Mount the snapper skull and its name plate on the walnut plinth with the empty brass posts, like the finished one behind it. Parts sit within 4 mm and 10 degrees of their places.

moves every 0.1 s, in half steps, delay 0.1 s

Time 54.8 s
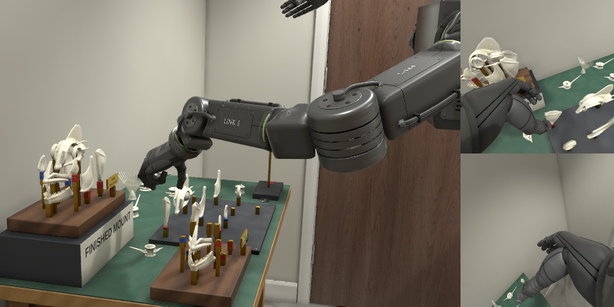C513 R543485632421552469471512595080t513490603i518589604m503590605r489590602l476588586e661465620 L471582507507589545599499485040t513487605i520434606m505434605r492466556l482467550e541536427

hold
hold
hold
hold
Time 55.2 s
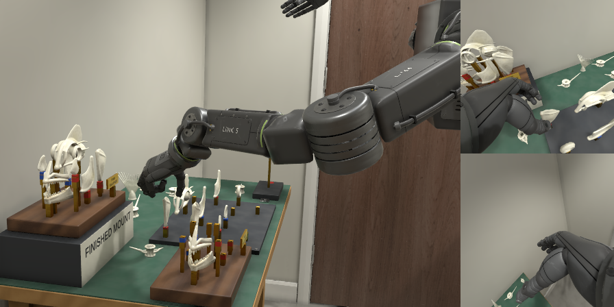C513 R543485631421552469470512595080t513490603i518589604m503590605r489590602l476588586e661465620 L471584508507589545599500485040t513487605i520434606m505434605r492466556l482467550e541536428

L502512502t500496500i500504500m500503500
L504524508t500495500i500506500m500505500
L503536512t500495500i500506500
L503538514t500495500i500506500m500505500
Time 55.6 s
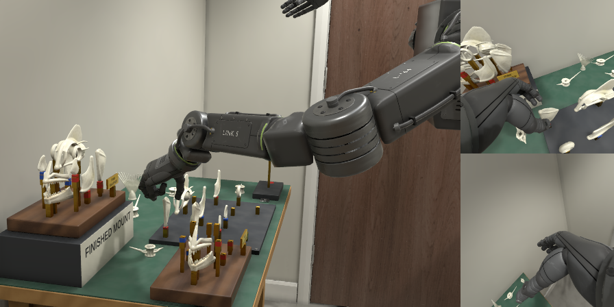C513 R543485631421552469470512595080t513490603i518589604m503590605r489590602l476588586e661465620 L471588509507589545599500485030t513482605i520440606m505439605r492466556l482467550e541538429

L503538514t500495500m500505500
L505534512t500498500m500501500
L504522508t500494499i500504499m500503499r500500498l500500498
Lt500499500i500500499m500501500r499500500l500500499
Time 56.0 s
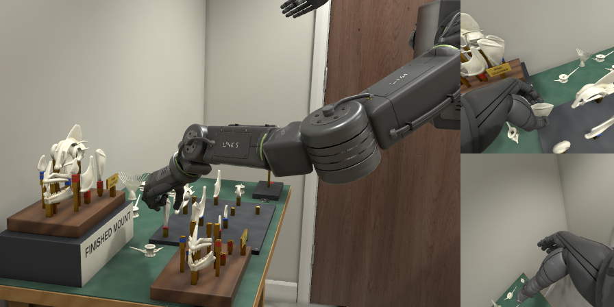C513 R543485631421552469470512595080t513490603i518589604m503590605r489590602l476588586e660465620 L471593511507589545599500485023t513479605i520444606m505442605r492466555l482467550e541541432

hold
Li500498500r500500501l500500501
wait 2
Lt500494500i500504500m500505500
hold
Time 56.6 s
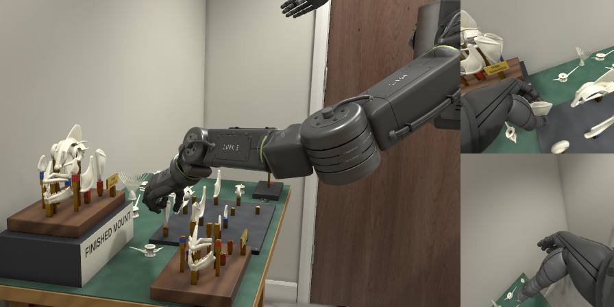C513 R543485631421552469470512595080t513490603i518589604m503590605r489590602l476588586e661465620 L471593511507589545599500486021t513477605i520444605m505444605r492466556l482467550e541541432

Lt500494500i500504500m500505500
Lt500495500i500504500m500505500
Lt500495500i500504500m500505500
Lt500495500i500504500m500505500
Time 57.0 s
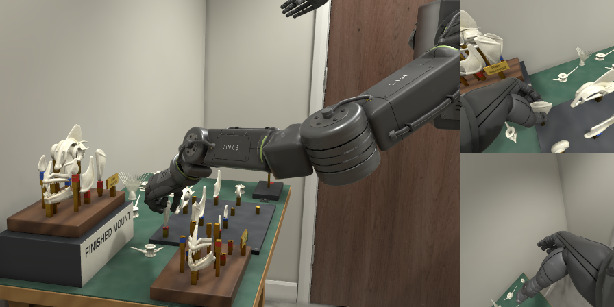C513 R543485631421552469470512595080t513490603i518589604m503590605r489590602l476588586e661465620 L471593511507589545599500485008t513470605i520449605m505451605r492466556l482467550e541541432

Lt500495500i500504500m500505500
Lt500494500i500504500m500505500
Lt500499499i500505500m500500499
Lt500494498i499501500m500502499
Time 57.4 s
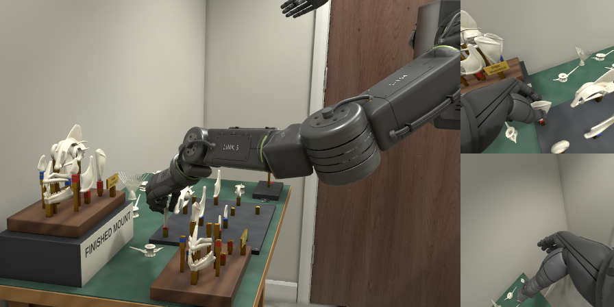C513 R543485631421552469470512595080t513490603i518589604m503590605r489590602l476588586e660465620 L471593511507589545599500485002t513468606i520452606m505454606r492466556l482467550e541541432

Lt500491497i499502499m500503498r500500498l501500498
Lm500504498
L502490498m500505498r500500497
L502472498i499503498l500500498
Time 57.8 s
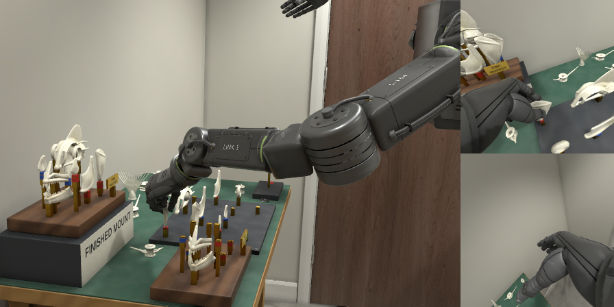C513 R543485631421552469470512595080t513490603i518589604m503590605r489590602l476588586e660465620 L471593511507589545599500485001t513467605i520452606m505454606r492466554l482467548e541541432

L504448496
L506426494r500500498l500500498
L519410483
L536402468
